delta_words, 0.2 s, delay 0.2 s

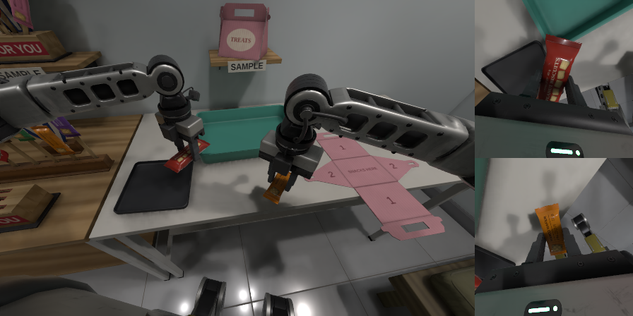R 104 324 235, 0 100 0, 83 0 -55, 35. L -140 323 335, 0 100 0, 85 0 -53, 45. Base. Head 11 46. Camera 431, 0 72 70, 100 0 0

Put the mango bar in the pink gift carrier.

R right 0 close 5 L right 0 tipaway 0 close 5 B516498354
